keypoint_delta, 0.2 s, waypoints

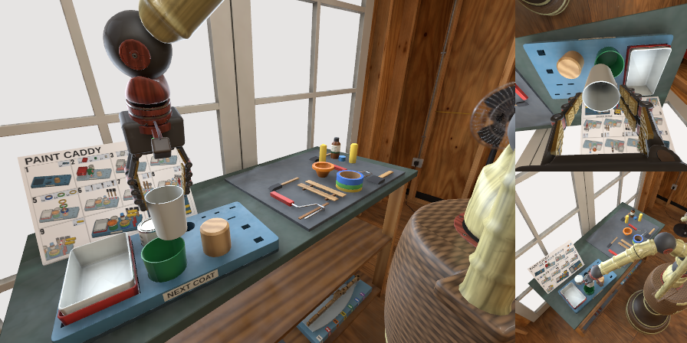R -206 215 434, -18 94 30, -86 0 -51, 77. Base. Camera 1278, -2 38 93, 100 4 0

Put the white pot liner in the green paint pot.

R488510477493500497502499501 B500500500
